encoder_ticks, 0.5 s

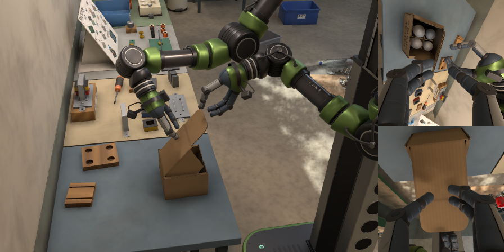R joints -15 33 64 48 -106 125, 539 -2 1026, -47 0 -88, 0 -100 0, 25, tips 0 -22 145, 12 20 147, -12 21 146. L joints -57 -13 123 -71 -71 -108, 435 -6 1093, 65 0 -76, 75 21 63, 25, tips 0 22 145, 12 -20 147, -12 -20 147. Torso joints 768. Base. Camera 655 982 1734, -13 -81 -57, -99 17 -1
1880,2426,2780,2592,845,3474,25,0,-22,145,12,20,147,-12,21,146,1398,1901,3450,1243,1243,821,25,0,22,145,12,-20,147,-12,-20,147,768,0,0,2048

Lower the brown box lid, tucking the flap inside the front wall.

1872,2396,2821,2579,854,3463,87,0,-55,146,12,54,147,-12,54,147,1394,1901,3438,1235,1239,837,25,0,22,145,12,-20,147,-12,-20,147,768,0,0,2048
